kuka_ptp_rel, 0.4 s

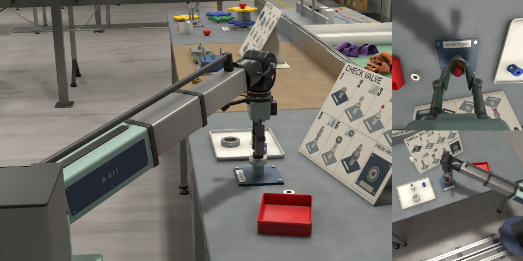R joints 42 100 162 162 0 -100 48, 629 -512 89, 0 0 -100, 100 0 0, 36. Torso joints 590. Base. Camera -1020 -263 673, 95 -5 -31, -6 -100 -2

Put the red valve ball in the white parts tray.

PTP_REL {A1 -0.01, A2 -0.02, A3 -0.1, A4 -0.1, A5 0.00, A6 0.02, A7 -0.49}
GRIP(15.1)
